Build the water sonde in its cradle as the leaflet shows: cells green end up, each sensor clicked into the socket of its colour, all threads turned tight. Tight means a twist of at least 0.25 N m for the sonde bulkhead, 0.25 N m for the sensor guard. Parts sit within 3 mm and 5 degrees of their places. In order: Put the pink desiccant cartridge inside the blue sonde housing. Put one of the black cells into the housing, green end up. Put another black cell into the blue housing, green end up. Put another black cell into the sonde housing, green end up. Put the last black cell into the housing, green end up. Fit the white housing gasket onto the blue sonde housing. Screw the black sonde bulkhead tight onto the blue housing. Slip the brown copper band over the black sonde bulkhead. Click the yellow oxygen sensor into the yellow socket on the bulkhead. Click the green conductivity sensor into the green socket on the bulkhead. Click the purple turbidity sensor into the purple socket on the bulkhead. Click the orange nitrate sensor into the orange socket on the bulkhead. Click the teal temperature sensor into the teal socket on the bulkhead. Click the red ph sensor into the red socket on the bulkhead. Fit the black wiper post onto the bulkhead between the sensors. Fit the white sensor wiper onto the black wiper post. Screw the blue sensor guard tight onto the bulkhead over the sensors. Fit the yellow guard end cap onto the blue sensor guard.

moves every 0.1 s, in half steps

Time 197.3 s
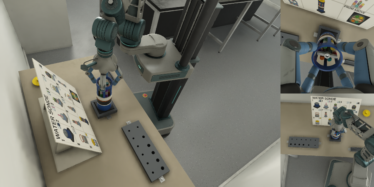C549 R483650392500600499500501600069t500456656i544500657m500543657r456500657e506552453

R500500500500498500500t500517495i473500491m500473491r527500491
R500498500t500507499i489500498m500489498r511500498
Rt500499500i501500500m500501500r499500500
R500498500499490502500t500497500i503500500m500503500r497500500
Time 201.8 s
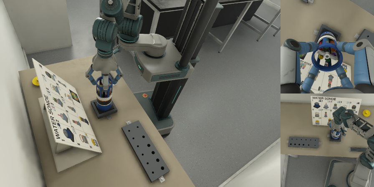C549 R483650392500600500509500400069t500456657i544500657m500544657r456500657e502553455

R500502500498610499500
R500504500500610500500
R500504500500608500500
R500502500498608499500
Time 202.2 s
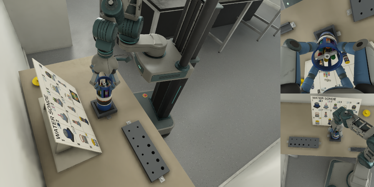C549 R483650392499600500434499425069t500456657i544500657m500544657r456500657e503553454

R500502500498610499500
R500502500500610500500
R500502500500608500500
R500504500498608499500
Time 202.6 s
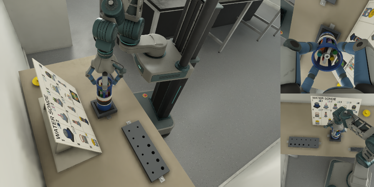C549 R483650392499600500400499496069t500456657i544500657m500544657r456500657e505553453

R500504500498608499500
R500502500498604499500
R500502500500588500500
R500502500500570500500
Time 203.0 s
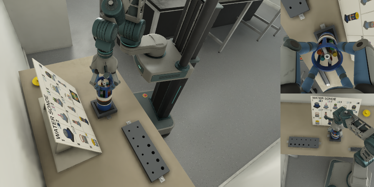C549 R483650392500600500422500562069t500456657i544500657m500544657r456500657e507552452

R500502500500552500500
R500504500498538499500
R500502500498530499500
R500502500500522500500
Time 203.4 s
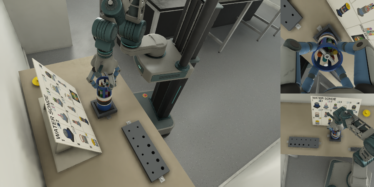C549 R483650392500600500442500582069t500456657i544500657m500544657r456500657e507552452

R500502500500518500500
R500504500500516500500
R500504500500514500500
R500502500500512500500
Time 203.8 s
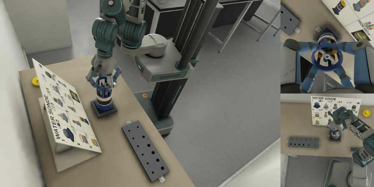C549 R483650392500600500452500588069t500456657i544500657m500544657r456500657e508552452

R500502500500512500500
R500504500498514499500
R500504500498514499500
R500502500500514500500
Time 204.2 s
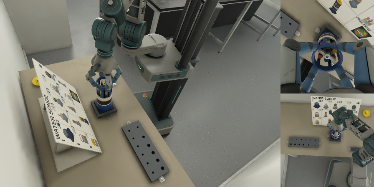C549 R483650392500600500461500592069t500456657i544500657m500544657r456500657e508552452

R500502500500514500500
R500502500500514500500
R500504500499514502500
R500504500500514500500
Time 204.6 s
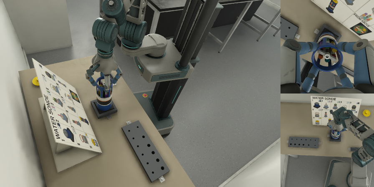C549 R483650392499600500471500596069t500456657i544500657m500544657r456500657e509552451

R500502500498510499500
R500502500500508500500
R500502500500506500500
R503502499500506500500
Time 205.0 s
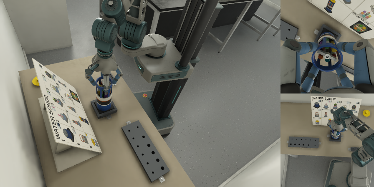C549 R483650392500600500475500597069t500456657i544500657m500544657r456500657e509552451

R500500500500500500500
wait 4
Rt500520494i469499489m500469488r531499489
R500500500500500500500t500509498i486500496m500486496r514500496
Rt500499500i501500500m500501500r499500500
R500494500t500497500i503500500m500503500r497500500
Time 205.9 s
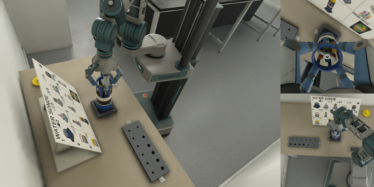C549 R483650392500600500474500597071t500455657i545500657m500545657r455500657e509552451

R500470500t500496500i504500500m500504500r496500500
R498446503500498500500t500492500i508500500m500508500r492500500
R488442526500488500500m500508500
R473452549500478500500t500496500i505500500m500505500r495500500
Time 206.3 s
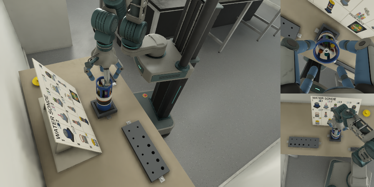C549 R482641394500600500470500595085t500448657i552500657m500552657r448500657e510552456

R452474578500466500500
R435498601500456500500
R423516607500450500500
R416526603502446501500
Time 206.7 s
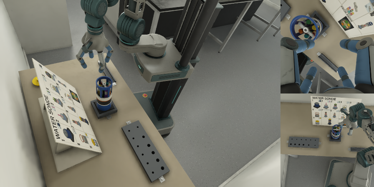C549 R469639414500600499443501582088t500447657i554500657m500553657r447500657e510552470

R410536592503442499500
R403542580502440501500
R394546567500440500500
R388550551499440502500
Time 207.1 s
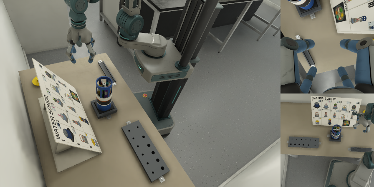C549 R451647430500600500416500555088t500447657i554500657m500553657r447500657e499552472

R383554534501438503500
R379558517501438503500
R379558503501440503500
R377560492501442503500
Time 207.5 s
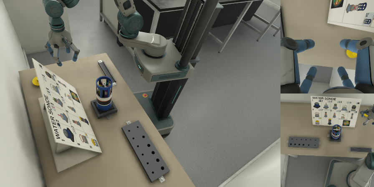C549 R422660437501600500400501506088t500447657i554500657m500553657r447500657e478560466

R380562479501444503500
R384562470499446502500
R393562466499452502500
R408560466499460504500
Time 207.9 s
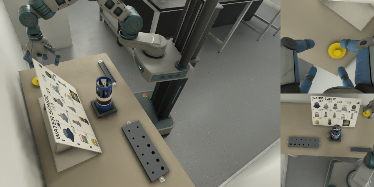C549 R398673432502600500405502468088t500447657i554500657m500553657r447500657e457578457

R435554472499470504500
R461542479499480504500
R482522488
R495506492499498502500
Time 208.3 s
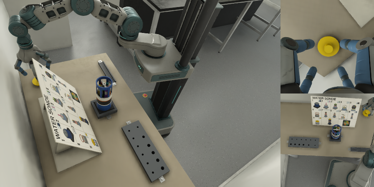C549 R388683428500600500412500453088t500447657i554500657m500553657r447500657e450591453

R501500496
R499500497
hold
R501502498500498500500t500506500i494500500m500494500r506500500
R502510497500494500500t500512500i488500500m500488500r512500500
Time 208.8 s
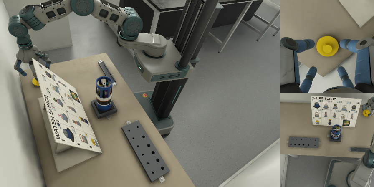C549 R388683428500600500412500453087t500448657i553500657m500553657r447500657e450591453

R503520495500490500500i488500500m500488500r512500500
R503532495500488500500t500511500i488500500m500488500r512500500
R501538498500490500500t500507500i492500500m500492500r508500500
R500538500t500505499i491500498m500491498r509500498
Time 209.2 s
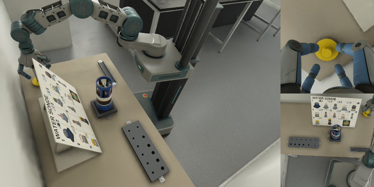C549 R388689427500600500416500446059t500461657i539500657m500539658r461500657e449594452

R500534500t500503500i496500500m500496500r504500500
R500528500t500501500i498500500m500498500r502500500
R500520500t500508498i487500496m500487496r513500496
Rt500503501i498500501m500498501r502500501
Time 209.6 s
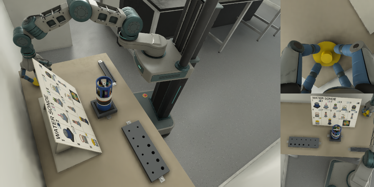C549 R388695427500600500416500446050t500465657i534500657m500534657r466500657e448598451

Rt500506498i490500497m500490497r509500497
Rt500497501i504500502m500503502r496500502
Rt500498501i504500501m500504501r496500501
hold
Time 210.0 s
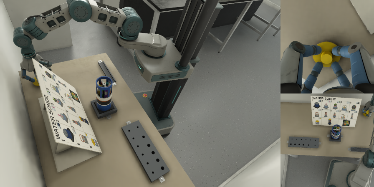C549 R388695427500600500416500446044t500467657i530500656m500530656r470500656e448598451

R501500503r497500501
R502500504
hold
hold
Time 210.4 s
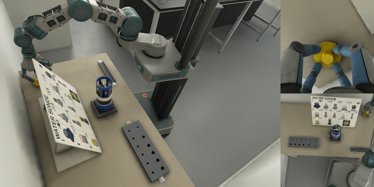C549 R388695428500600500416500446048t500466658i533500657m500533657r467500657e448597452

hold
Rt500505500i496500500m500496500r504500500
hold
Rt500505500m500496500r504500500
Rt500505500i496500500m500496500r504500500
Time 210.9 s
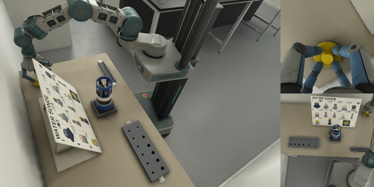C549 R388695428500600500416500446040t500471658i530500657m500529657r470500657e448597452

Rt500505500i496500500m500496500r504500500
Rt500505500m500496500r504500500
Rt500505500i496500500m500496500r504500500
Rt500505500i496500500m500496500r504500500
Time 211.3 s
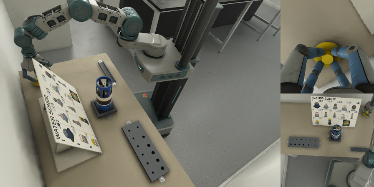C549 R388695428500600500416500446029t500477658i526500657m500525657r475500657e448597452

Rt500505500i496500500m500496500r504500500
Rt500505499i496500500m500496500r504500500
Rt500500499i496500500m500501500r504500500
Ri496500500r505500500
Rt500506497i493500497m500491496r507500497
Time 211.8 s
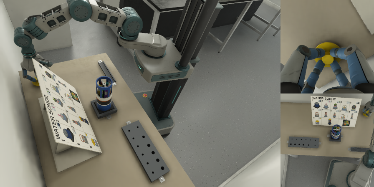C549 R388695428500600500416500446026t500479658i522500657m500524658r478500658e448597452

Rt500516493i480500489m500477489r520500489
Rt500524488i468500479m500466480r532500479
Rt500524486i466500477m500465477r534500476
R500482500m500465478
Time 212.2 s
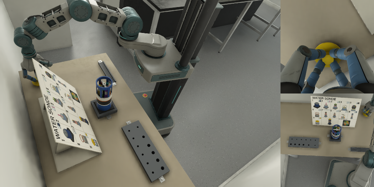C549 R388695428500600500416500446021t500482656i520500657m500522657r480500657e448597452

R500450500i467500478r533500478
R504420501e518456512
R510402499e525448516
R532398502
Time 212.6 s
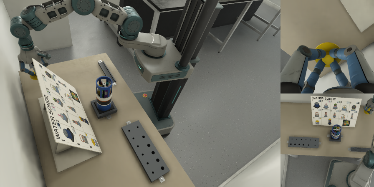C549 R389680427500600500416500446021t500482656i520500657m500522657r481500657e451589454

R568402501
R600410500
R615420499
R621430493
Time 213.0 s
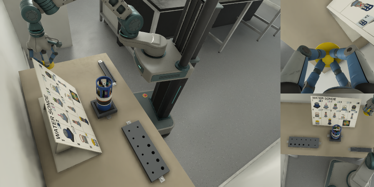C549 R408661428499600500416499446021t500482656i520500657m500522657r481500657e467568460

R624438485
R625442476
R625446469
R623450458
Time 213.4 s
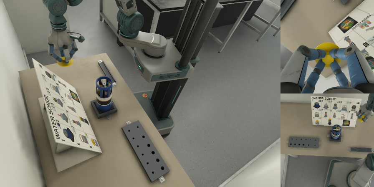C549 R435648423499600500416499446021t500482656i520500657m500522657r481500657e487556466

R622454448
R620458440
R616464432
R611470422
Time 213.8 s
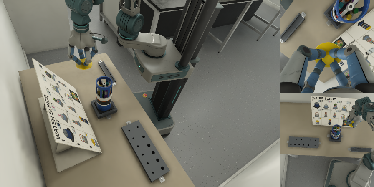C549 R457640413499600500416499446021t500482656i520500657m500522657r481500657e501552467

R605476416
R593486420
R574502434e504504464
R550518456
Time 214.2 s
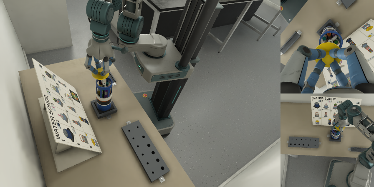C549 R480636395500600500416500446021t500482656i520500657m500522657r481500657e504552460

R523534479
R507534493
hold
hold
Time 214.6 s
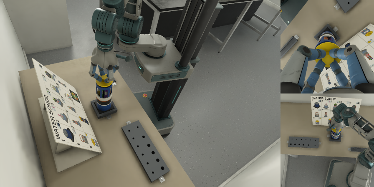C549 R484642392500600500416500446021t500482656i520500657m500522657r481500657e504553457

hold
hold
R499502502
R498506503
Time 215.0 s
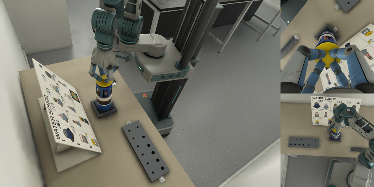C549 R483642392500600500416500446021t500482656i520500657m500522657r481500657e504553457

R499508504
R499510504
R501510503
R500510500
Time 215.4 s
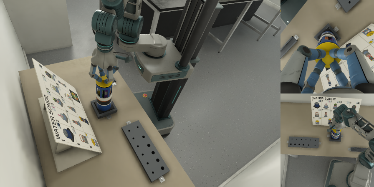C549 R483644393500600500416500446021t500482656i520500657m500522657r481500657e504553457

Rm500465477r532501479
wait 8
R499506502
R499512502
R499516502
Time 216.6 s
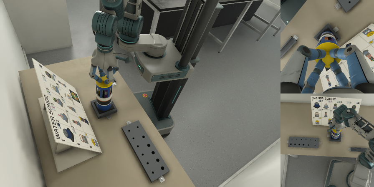C549 R483645393500600499416500446021t500482656i520500656m500522657r481500657e503553457

R497520501i468501479r532501479
R497522501i467500478m500465478r533500478
R497528501
R497530501
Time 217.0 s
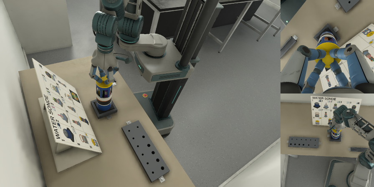C549 R483645393500600499416499446020t500482656i520500656m500522656r481500656e503553457

R497502498
R498502499
R498504499500500500500
hold
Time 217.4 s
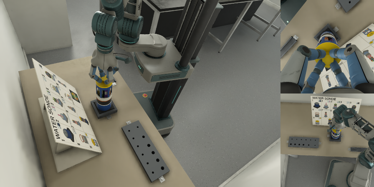C549 R483645393500600500416500445021t500482656i520500656m500522657r481500657e504553457

hold
hold
R499500502t500516491i476500486m500475486r524500486
R497500501500498500500t500505498i493500497m500492497r507500497
R497498501t500499500i501500500m500501500r499500500
